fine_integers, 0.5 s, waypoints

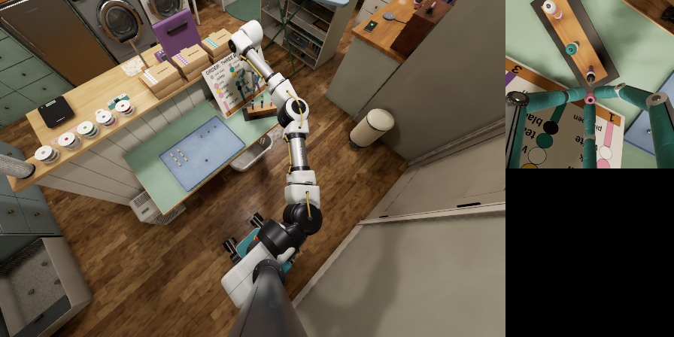R 702 -542 196, 0 0 -100, -2 100 0, 11, tips 0 -11 199, 11 6 199, -11 6 199. Base. Camera 129 -47 952, 27 -23 -93, -66 -75 0
70158,-54191,19615,370,-31402,49,1113,0,-1142,19917,1060,567,19933,-1079,621,19944,0,0,0

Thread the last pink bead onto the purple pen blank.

69744,-54418,15739,368,-31403,49,0,0,-639,19770,337,99,19649,-378,122,19644,2,-7,2
